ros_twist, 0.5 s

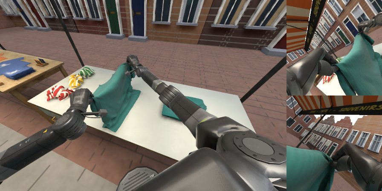R 820 -251 1102, 85 8 -52, 52 4 85, 0, tips 15 38 125, 21 50 126, 4 47 126, -12 47 122, -28 49 110. L 504 64 1105, 66 -11 -74, -73 13 -67, 0, tips 14 -38 125, 22 -51 126, 3 -50 125, -12 -47 122, -28 -49 109. Base. Head -25 45. Camera 60 -42 1476, 64 -30 -71, -42 -91 -1

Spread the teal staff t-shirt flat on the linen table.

right_twist: {linear: {x: 0.010, y: 0.010, z: -0.005}, angular: {x: -0.01, y: 0.01, z: 0.00}}
right_gripper: {position: 0.000}
right_thumb: {thumb_x: 0.000, thumb_y: 0.000, thumb_z: 0.000}
right_index: {index_x: 0.000, index_y: 0.000, index_z: 0.000}
right_middle: {middle_x: 0.000, middle_y: 0.000, middle_z: 0.000}
right_ring: {ring_x: 0.000, ring_y: 0.000, ring_z: 0.000}
right_little: {little_x: 0.000, little_y: 0.000, little_z: 0.000}
left_twist: {linear: {x: 0.010, y: 0.010, z: -0.005}, angular: {x: -0.01, y: 0.01, z: 0.00}}
left_gripper: {position: 0.000}
left_thumb: {thumb_x: 0.000, thumb_y: 0.000, thumb_z: 0.000}
left_index: {index_x: 0.000, index_y: 0.000, index_z: 0.000}
left_middle: {middle_x: 0.000, middle_y: 0.000, middle_z: 0.000}
left_ring: {ring_x: 0.000, ring_y: 0.000, ring_z: 0.000}
left_little: {little_x: 0.000, little_y: 0.000, little_z: 0.000}
cmd_vel: {linear: {x: 0.162, y: 0.162}, angular: {z: 0.000}}
head: {pan: 0.00, tilt: 0.00}
